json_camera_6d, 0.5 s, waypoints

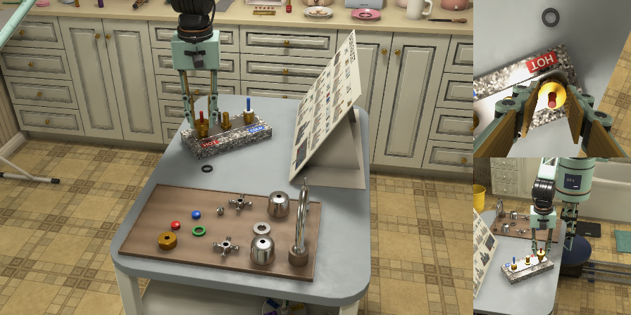R -97 -109 1361, 2 83 56, -100 1 4, 38. Base. Camera 765, -3 -83 -56
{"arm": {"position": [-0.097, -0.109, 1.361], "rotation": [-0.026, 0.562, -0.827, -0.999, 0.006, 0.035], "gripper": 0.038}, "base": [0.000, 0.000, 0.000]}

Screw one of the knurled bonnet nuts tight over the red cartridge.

{"arm": {"position": [-0.097, -0.111, 1.360], "rotation": [-0.021, 0.565, -0.825, -0.999, 0.013, 0.034], "gripper": 0.053}, "base": [0.000, 0.000, 0.000]}
